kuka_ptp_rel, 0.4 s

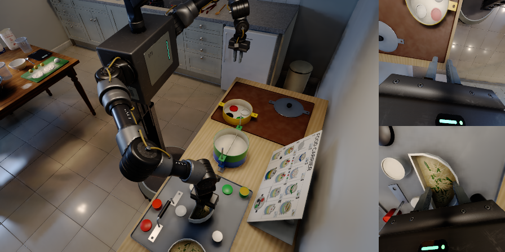R joints 86 44 -125 86 -52 0 -134, 513 -407 50, 0 0 -100, 100 -6 0, 52. L joints 125 59 -126 128 -76 11 -125, 404 394 291, 0 1 -100, -99 15 0, 22. Torso joints 881. Base. Camera 669 -748 1013, -33 58 -75, 91 42 -7

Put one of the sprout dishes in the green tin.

R: PTP_REL {A1 9.12, A2 -1.42, A3 1.19, A4 8.39, A5 -7.32, A6 2.10, A7 8.33}
R: GRIP(54.4)
L: PTP_REL {A1 0.10, A2 -0.03, A3 0.03, A4 -0.09, A5 -0.07, A6 0.16, A7 -0.07}
SET_torso({t1 -1.0})
